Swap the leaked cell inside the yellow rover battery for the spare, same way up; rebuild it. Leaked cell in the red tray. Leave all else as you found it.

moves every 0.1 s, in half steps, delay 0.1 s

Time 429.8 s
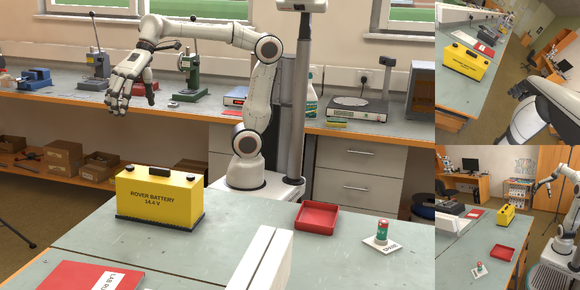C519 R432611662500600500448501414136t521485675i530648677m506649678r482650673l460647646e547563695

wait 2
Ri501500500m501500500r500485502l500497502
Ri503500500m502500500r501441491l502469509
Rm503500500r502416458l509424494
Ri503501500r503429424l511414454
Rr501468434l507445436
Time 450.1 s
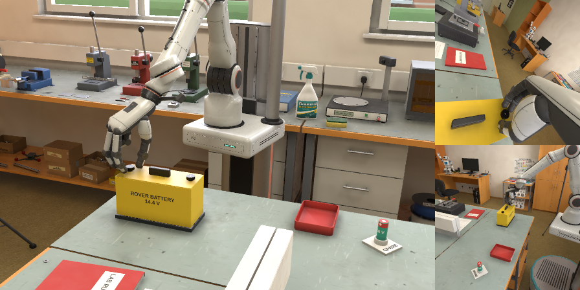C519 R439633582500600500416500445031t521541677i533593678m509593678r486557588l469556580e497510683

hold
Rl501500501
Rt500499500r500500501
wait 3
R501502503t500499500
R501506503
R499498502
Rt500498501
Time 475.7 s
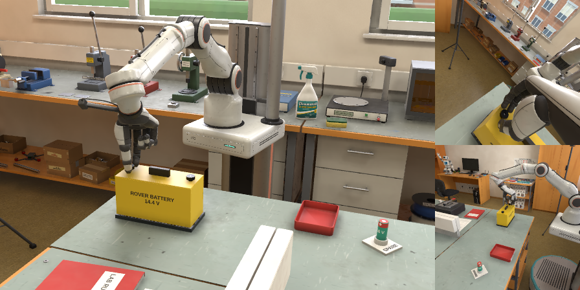C519 R439632581499600500524500597027t521542677i533591678m509591678r486557591l470556584e477549640

R497502505499592497500r500500503
R498500503499580497500t500505500i500497501m500495500
R498500503498566496500i500496501
R500498504497538498500i500495500m500495500
R500500504497498498500t501506499i500497499m500497499r500500499
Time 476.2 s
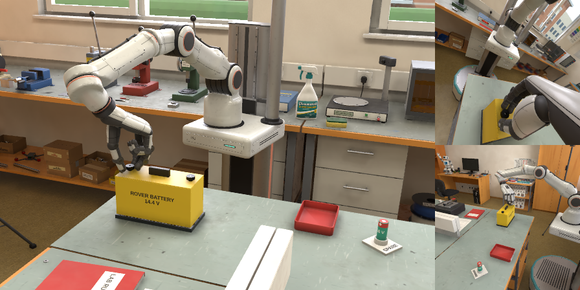C519 R438633581500600501583500555020t520546677i533588679m509587679r486557594l470556584e468549644

R502500501498460499500t502512496i499496498m499494497r500500496l500501497
R502500501498432499500t501514496i499496498l501500496
R503500502500414500500t500510497r500500496l501501496
R503498502502402501500t500513496i499493498m500493497r500500496l501501496
R503498502502394504500t500518495i499491498m500491497r500500496
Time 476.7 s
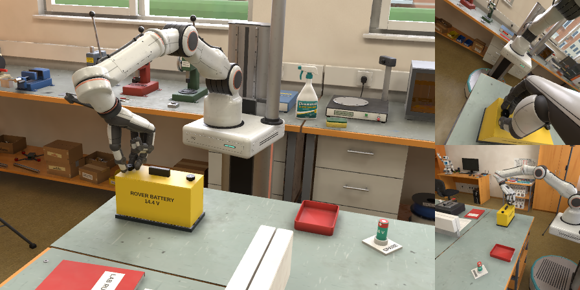C519 R439633581501600499544501590017t522548676i533586677m508586678r486557589l470556580e476549640

R505498503501390503500r500501496l500501497
R505498503501392503500t500515495i499493498r500501496l500501497
R503498502501392503500t499509497i500497499m500495498r500501496l500501497
R505498503501394503500t499506498i500499499m500497499r499501496l500501497
R504498505501398503500t499505499i500499500r499501497l500501497
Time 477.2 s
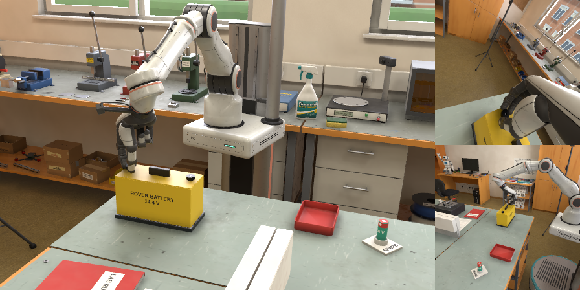C519 R439633581501600500446501584016t522548676i534585678m508586678r486558583l470558575e491530651

R502498504501398503500t499507498i499498499r499502498
R502498504499402502500t499511497i499495499m500494498
R504498505497404501500t499511497i499496499r500502499
R503498507497404501500r500502499
R501498505497404501500
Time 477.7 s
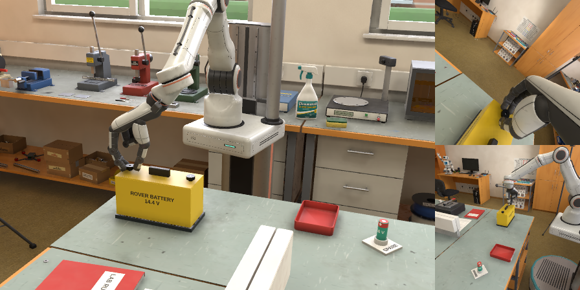C519 R439633581501600502400501505016t521548676i533586678m508586678r486560580l469559573e497514672

R501498505496412500500t499508498m500495498
R501496505496432500500i500497499
R501496505496462500500t500505499i500498500m500497499
R501496503497504501500t500501500i500499500m500499500
R502496501498544499500t500499500i499500500m500501500
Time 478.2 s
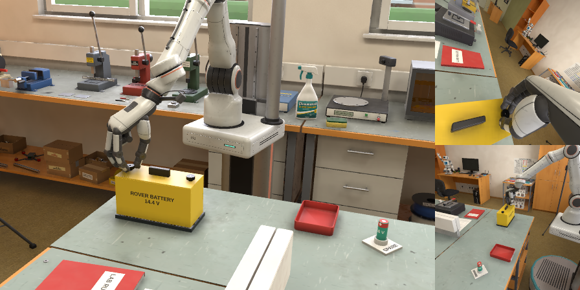C519 R439633582500600501415500448017t521548677i534586678m509587678r486561580l469559572e497510682

R502498501498574499500t500498500i499501500
R502498501500590500500t500497499i500502499m500501499
R500498500502596501500t500497500i500503500m500502500
R500500500503596499500t500497500i500503499m500503500
R500502500503598499500i500502500r500499502l500499502
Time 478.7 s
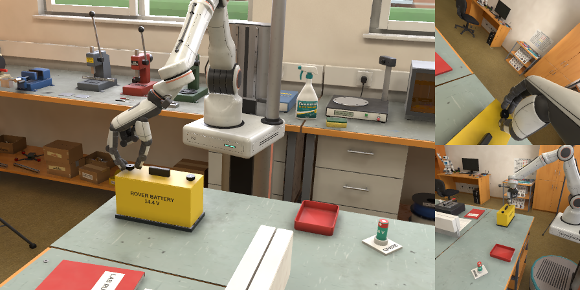C519 R439632582500600499402500520023t520545676i534589678m509590678r486561580l469559572e497518665

R501502498503600499500t501498500r500500505
R500502500501604498500r500498505l501497507
R497502501501604498500r500498509l501499504
R496502502502606497500l501497505
R496502502500608496500r500499507l501498504
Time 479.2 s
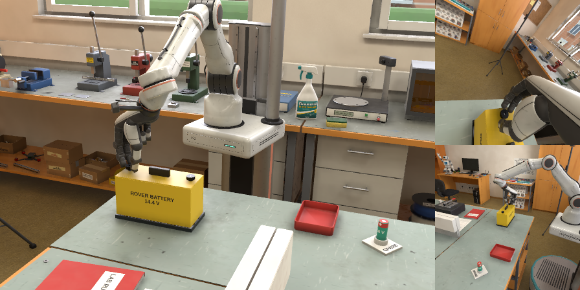C519 R439632581499600500461500592027t521543676i534591678m509591678r486558588l469557578e487537645

R496502502499610497500r500500503l501498504
R498504503499612497500t500499500i500501500r500500503
R498504503499606497500r500499501l500501502
R498502503498594496500t500499500
R498500503498580496500l500501502
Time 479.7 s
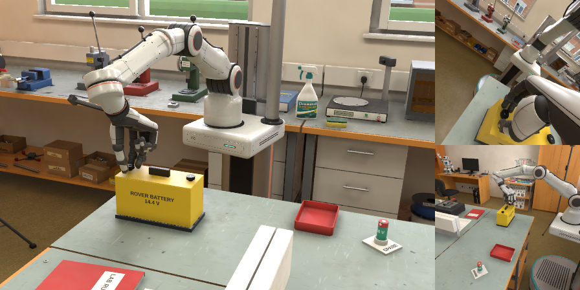C519 R439633581499600501557500582028t521542676i534592678m509591678r486557594l470555583e472551641

R498498503497566498500
R498498503497546498500
R498498503497524498500
R499498502
hold
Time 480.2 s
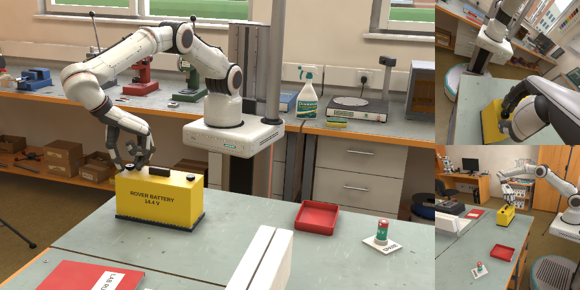C519 R438633581500600501587500550028t521542676i534592678m509591678r486557593l470555585e468549645

hold
Rt500503500i500497500m500495499
Rt500504500i500496500
Ri500496500m500495500
Rt500503500i500496500m500501500
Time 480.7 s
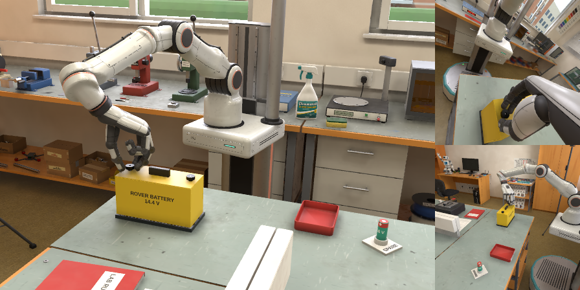C519 R439633581500600500587500550021t521545676i534588678m509587678r486557593l470555585e468548645

Rt501505499i500498499m500498499l501500499
Rt502517494i499493497m500492496r500501497l501501496
Rt502518494i498493497m500491496r500500496
Rt501515495m500492497r500500496l501501496
R501498503500494500500t501519493i498491497m500490496r500500496l501501496
R501498503500478500500t502524491i498488496m499488495r500500496
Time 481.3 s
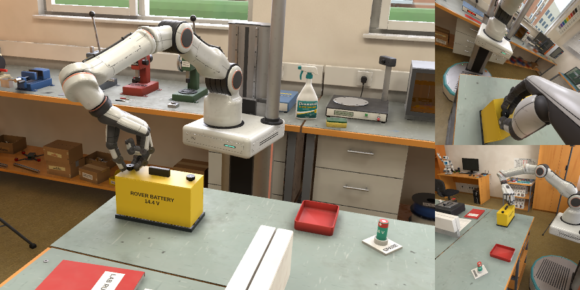C519 R438633581500600500586500552016t522549675i533586677m509586677r486557589l470557579e468549645

R502498504500456500500r500501496l500500497
R503498502500434500500t502525491i498487496m499487495r499501496l500500497
R503496502501418503500t503530488i498486495m500485493r499501496l500501497
R503498502501404503500t503533487i498485495m500484493r499501496l500501497
R503498502501394503500i498484495l500501497
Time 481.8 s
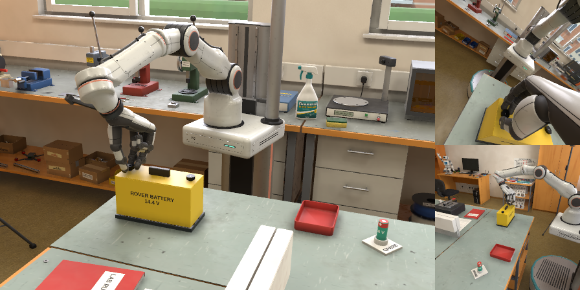C519 R439633581501600499536501593014t521549675i533585677m508585677r486558582l469558575e476549641

R503496502502392504500t503531488i498485495r500502498l500501498
R505496503502390504500t503528489i497487495m500486494r500502498
R502498504501392503500t503524491i497489496m500489495
R502498504501394503500t503520493i498492497m500491496r499502499
R502496504501396503500t503518494i498492498m500492497
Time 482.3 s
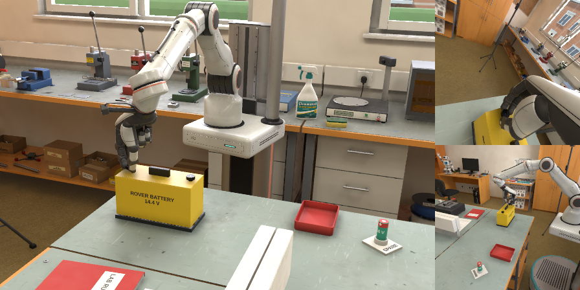C519 R439633581501600500439501579014t521549675i534585677m509584677r486560580l469559573e491530650

R502496504499400502500
R502498504499402502500t502517495i498492498
R502498504498404503500
R502498504497404501500t502516495m500492497
R502498504496404500500i499493497m500493497
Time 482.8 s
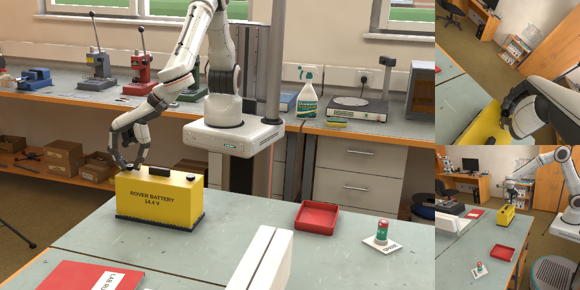C519 R439633582500600502400500498014t521549676i534585677m509585677r485561580l469559572e497514671

R502498504496410500500t502514496i499493498
R502496504497430501500i499494498
R501496503497458501500t501509498i499496499m500495499
R502496501497500498500t500502500i499499500m500499500
R502496501497540498500t500499500i500501500m500501500
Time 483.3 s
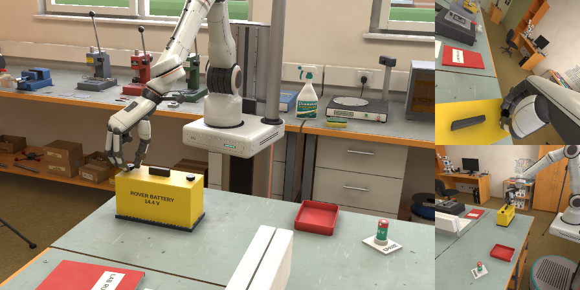C519 R439632582500600501413500450016t521549676i534586678m509586678r485561580l469559572e497510682

R503498499498572499500t500499499m500501499
R503498499500590500500t501498499i500502499m500501499
R501498498502596501500t500498500m500501500
R500498500503598499500t501498500i500502499m500501499
R500500500503598499500i500501500
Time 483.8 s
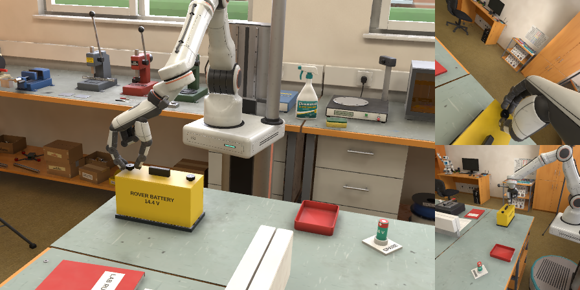C519 R439632581500600499404500527022t521546676i534589677m509589678r485561580l469559572e497518666

R500502500503600499500i500500501
R500502500503602499500t500499501m500501501r501499502l500499502
R499502502502606497500t500498501i500500501r501500505l499499504
R498502503502608497500t500498501i500501500m500501501r501498505l500498504
R496502502501608498500r500497509l501498508
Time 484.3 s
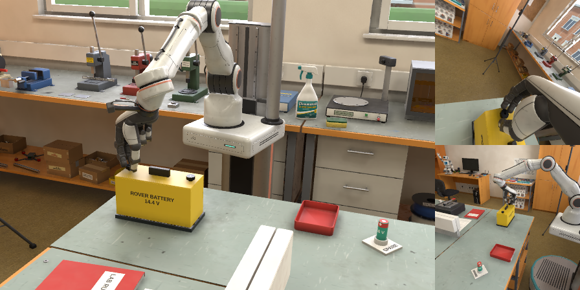C519 R439632581499600500468500595024t521544676i534589678m509590678r486560584l468558576e487537645

R496504502499610497500t500499500r499498507l501499505
R498504503499612497500t500499500m500501500r499500505l501501504
R498502503499604497500r500500503l501500502
R498502503498596496500r500500503
R497500505498586496500t500503500i500498500m500497500r500499503l501498503
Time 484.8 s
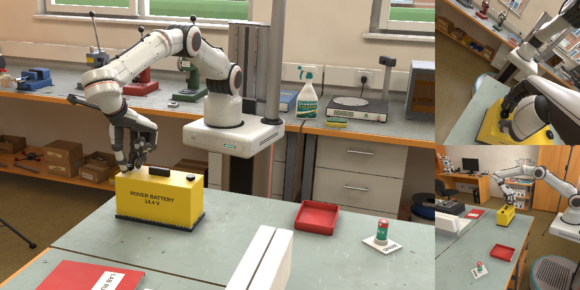C519 R439633581499600501562500579026t521543676i534590678m509591678r486558592l469557583e472551641

R497500505497568498500t500504500i500496500m500495500
R498498503497544498500t500504500m500495500
R501498503497504498500t501505499i499498500m500498499r500500499l500500499
R502498501498466499500t502517495i498493498m499493496r500500496l500501497
R502498501500438500500t503528490i497488496m499487494l501501496
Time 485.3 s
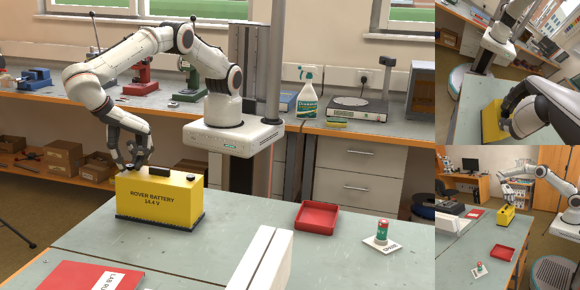C519 R438633581500600500577500563018t522547676i533586678m509587677r486557593l469556583e469550643

R502498501500422500500t502528489i498487495r500500496l501501496
R503496502500408500500t502527490i498486495m500486494r500500496l501501496
R505496503502398501500t501526491m500486495r500500496
R505496503502392504500t502525491i498488496m500487495r500501496l501501497
R506496501502390504500t501524492i498490497r500501496l500501497
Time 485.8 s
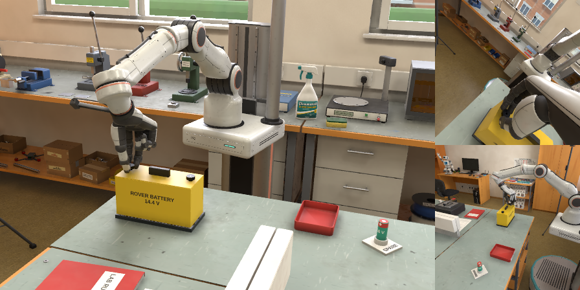C519 R439633581501600499500501600014t522550676i533584677m509586678r486557586l470557578e481543642

R505496503501392503500t501521493i498491497m499488495r500501496l500501497
R505494503501394503500t500519494i499492498m499489496r500501496l500501497
R504494505501396503500t500516495i499493498m500491496r500501497l500501497
R504496505499398502500t500515495i499494498r499501497
R503496507499400502500t500512496i498495498m500493497r499502498
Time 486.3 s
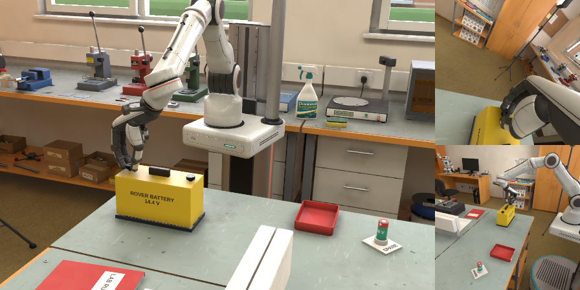C519 R439632581501600501416501554014t521550676i534584677m509586677r486559581l469559573e494523658

R503494507498402503500t500510497i499496498m500495498
R502494504496406502500m500494498r500502499
R501496505497404501500t501511496i499495498
R501496505497408501500t502514496i498494499m500492497
R501494505496428500500i498493498m500491496
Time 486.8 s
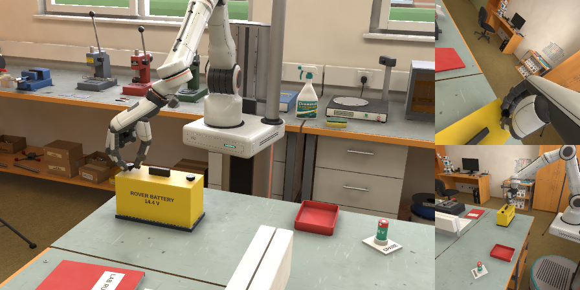C519 R439632582500600502406501466015t520550675i534585677m509586678r486561580l469559572e498511679

R500494504496448500500t502517495i498492498m500490496
R499496502496472500500t502515495
R499496502t502514496i499493498m500491497
Rt502513496m500492497
Rt501511497i499494498m500493497
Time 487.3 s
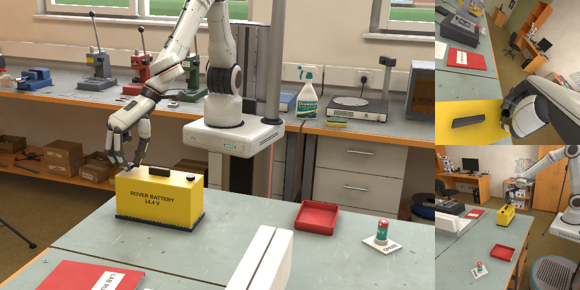C519 R439632582500600500417500444014t520550676i534585678m509586678r486561580l469559572e497510684

R501498503
R501494503t502512496i498494498m499492497
R501490503t502513496
R501488503
R501488503
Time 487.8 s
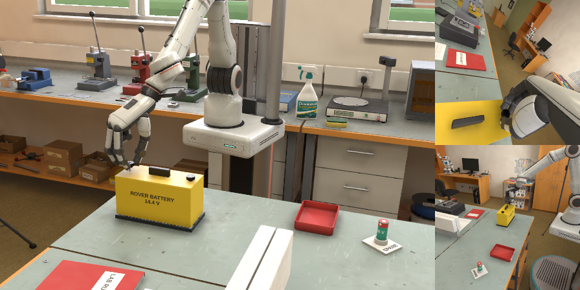C519 R439630582500600500417500444014t520550676i534585677m508586678r486561580l469559572e498509685

R499488502
R500490500
R502494501
R501496503
hold
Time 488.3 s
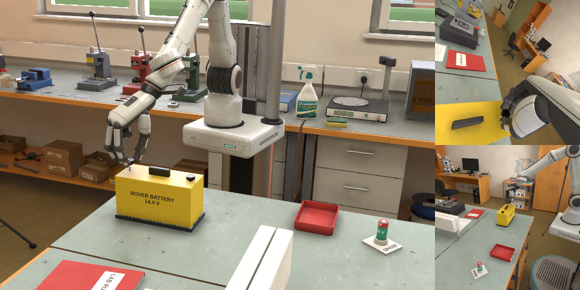C519 R439629582500600500417500444014t520550676i534585677m508586678r486561580l469559572e498509686

hold
R501484498
R503470490500502500500
R509470466500504500500
R516484442500506500500
R521494417502510501500
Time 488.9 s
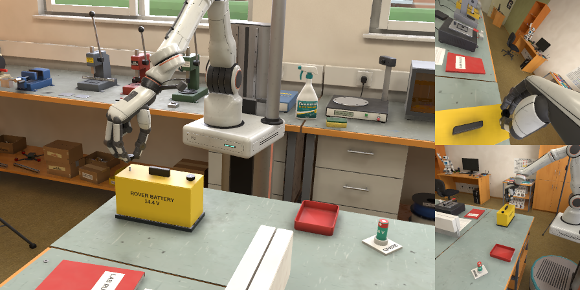C519 R441624577500600500416500446014t520550676i534585677m508586678r486561580l469559572e498510682

R526500401500512500500
R526518401500512500500
R524540412500510500500
R520566428497508501500
R514586441497508501500
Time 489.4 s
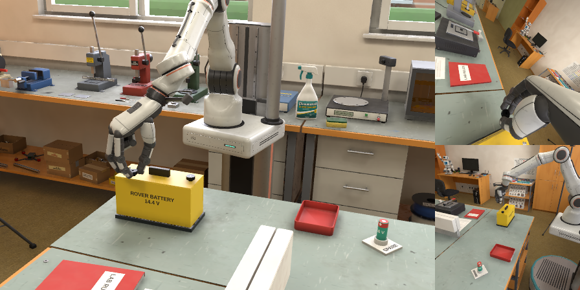C519 R447630551500600501411501455014t520550676i534585677m508586678r486561580l469559572e497522659

R512592452497506501500
R511588458497504501500
R509578466497504501500
R507568469497504501500
R505556475496504500500
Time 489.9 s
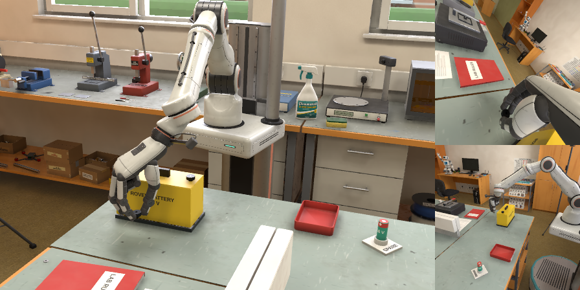C519 R450653539500600502408501460014t520550676i534585677m508586678r486561580l469559572e496537642

R504544481
R502534489497502501500
R501524494
R500514500
R499506502
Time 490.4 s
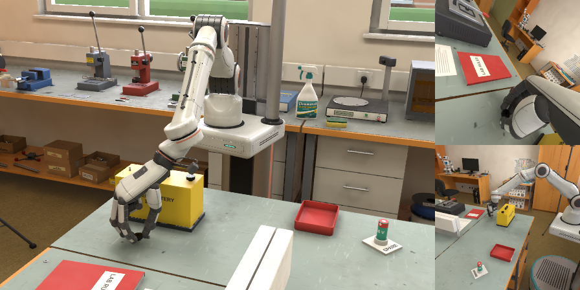C519 R451664534500600501407501462014t520550676i534585677m508586678r486561580l469559572e496544637

R499504502
hold
hold
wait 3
R498500503
R498504503
